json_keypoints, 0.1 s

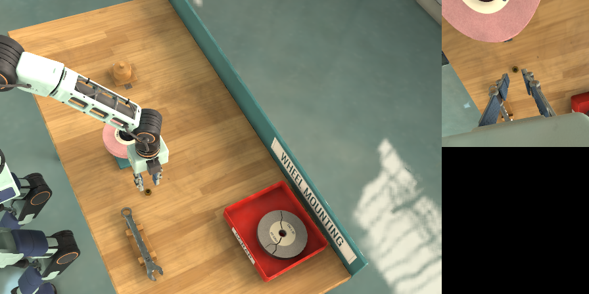R 424 -284 75, 1 0 -100, 100 -8 1, 36. Camera 108 -882 1324, 38 40 -83, 84 -53 13
{"arm": {"points": [423.6, -284.3, 194.6, 396.5, -281.8, 74.4, 452.2, -286.4, 74.7]}}

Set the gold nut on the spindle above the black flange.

{"arm": {"points": [423.6, -284.3, 177.6, 396.4, -283.5, 57.4, 452.2, -284.7, 57.7]}}
